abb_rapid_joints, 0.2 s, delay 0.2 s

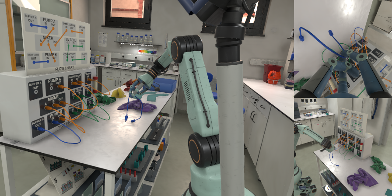R joints 61 16 89 52 87 -116, 376 -302 191, 49 48 -73, 53 49 69, 11, tips 0 29 102, 5 1 144, -7 3 145. Torso joints 145. Base. Camera 25 657 455, 26 -93 -25, -95 -29 8
MoveAbsJ [60.9,15.8,89.4,51.5,86.9,-116.2], vmax, fine, tool0;
g_MoveTo 11.2;
Set_thumb [0.0,28.5,101.9];
Set_index [5.2,0.7,144.0];
Set_middle [-6.6,2.6,145.2];
Set_torso [144.9];
Set_base [0.0,0.0,0.0];

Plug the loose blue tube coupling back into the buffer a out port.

MoveAbsJ [53.3,12.9,99.2,50.6,82.7,-124.1], vmax, fine, tool0;
g_MoveTo 0.0;
Set_thumb [0.0,28.5,102.8];
Set_index [2.2,1.4,143.4];
Set_middle [-2.1,0.9,143.1];
Set_base [-0.2,0.1,0.0];
